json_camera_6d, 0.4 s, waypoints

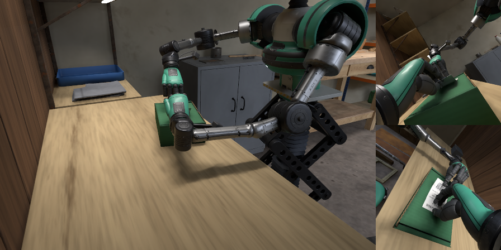R -40 -81 950, 1 93 38, 15 37 -92, 12, tips 15 33 125, 23 60 125, 6 60 125, -10 40 66, -21 39 59. L -27 -58 866, -10 8 99, 10 99 -7, 0, tips 14 -40 123, 23 -50 125, 4 -50 125, -10 -43 55, -22 -42 50. Base. Camera 1241, -1 -92 -40
{"right": {"position": [-0.040, -0.081, 0.950], "rotation": [0.989, -0.066, 0.136, 0.151, 0.370, -0.917], "gripper": 0.012, "thumb": [0.015, 0.033, 0.125], "index": [0.023, 0.060, 0.125], "middle": [0.006, 0.060, 0.125], "ring": [-0.010, 0.040, 0.066], "little": [-0.021, 0.039, 0.059]}, "left": {"position": [-0.027, -0.058, 0.866], "rotation": [0.990, -0.097, 0.106, 0.105, 0.992, -0.070], "gripper": 0.000, "thumb": [0.014, -0.040, 0.123], "index": [0.023, -0.050, 0.125], "middle": [0.004, -0.050, 0.125], "ring": [-0.010, -0.043, 0.055], "little": [-0.022, -0.042, 0.050]}, "base": [0.000, 0.000, 0.000]}

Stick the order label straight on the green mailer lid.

{"right": {"position": [-0.039, -0.067, 0.957], "rotation": [0.989, -0.064, 0.136, 0.150, 0.369, -0.917], "gripper": 0.012, "thumb": [0.015, 0.033, 0.125], "index": [0.023, 0.060, 0.125], "middle": [0.006, 0.061, 0.126], "ring": [-0.010, 0.040, 0.066], "little": [-0.021, 0.039, 0.059]}, "left": {"position": [-0.027, -0.059, 0.866], "rotation": [0.990, -0.097, 0.106, 0.105, 0.992, -0.070], "gripper": 0.000, "thumb": [0.012, -0.055, 0.117], "index": [0.021, -0.040, 0.121], "middle": [0.005, -0.041, 0.120], "ring": [-0.011, -0.042, 0.056], "little": [-0.022, -0.042, 0.050]}, "base": [0.000, 0.000, 0.000]}
